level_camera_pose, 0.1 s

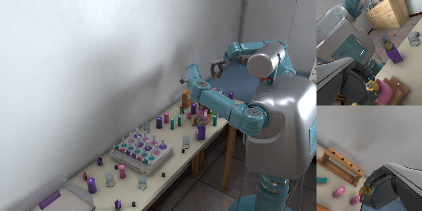R 363 792 1732, 0 100 0, -68 0 74, 19, tips 16 29 124, 23 63 125, 6 63 125. L 240 863 1463, 0 100 0, -66 0 75, 23, tips 15 -27 124, 24 -63 125, 6 -65 125. Base. Camera 1784, -1 50 86, 100 2 0
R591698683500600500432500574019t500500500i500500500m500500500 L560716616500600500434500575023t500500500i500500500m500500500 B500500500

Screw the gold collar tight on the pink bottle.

R591698683500600500432500574004t502523493i499489497m499488495 L560716616500600500417499555026t500502500i500497500m500499500
